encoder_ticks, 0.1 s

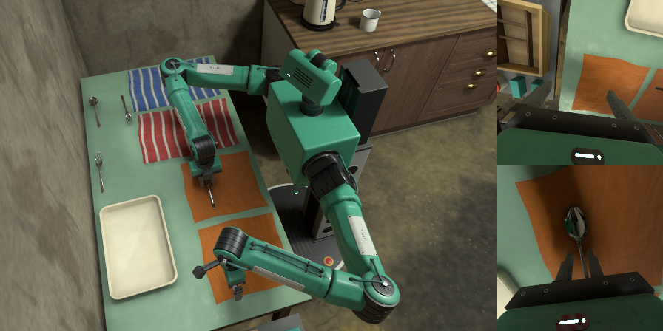R joints 92 25 -94 121 -90 86 8, 424 -30 837, 0 0 -100, -100 3 0, 28. L joints 142 74 -125 114 108 -99 37, 460 425 1005, 0 0 -100, 0 -100 0, 110. Torso joints 499. Base. Camera 577 858 2139, -20 -56 -80, -95 31 2
3097,2333,976,3430,1021,3026,2136,28,3666,2892,626,3349,3279,920,2474,110,499,0,0,2048

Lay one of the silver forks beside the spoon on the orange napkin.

3119,2344,994,3416,1054,3041,2111,28,3665,2893,625,3350,3277,922,2474,110,500,0,0,2048
